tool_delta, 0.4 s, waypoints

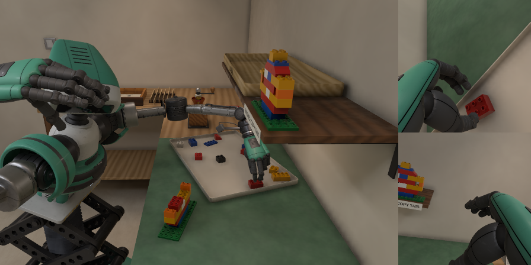R -193 156 471, 65 70 30, 76 -59 -27, 96, tips 15 -12 123, 21 106 124, 4 106 125, -13 107 122, -28 104 102. L 204 563 956, 16 99 3, -18 0 98, 38, tips 15 -20 124, 24 -73 125, 6 -73 125, -10 -40 66, -21 -39 59. Base. Camera 621, 0 39 92, 100 -1 0

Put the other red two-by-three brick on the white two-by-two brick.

R500499500500500500500i500500500m500500500r500500500 L494503503500499502499t500501500i500500500m500500500r500500500l500500500 B500499500
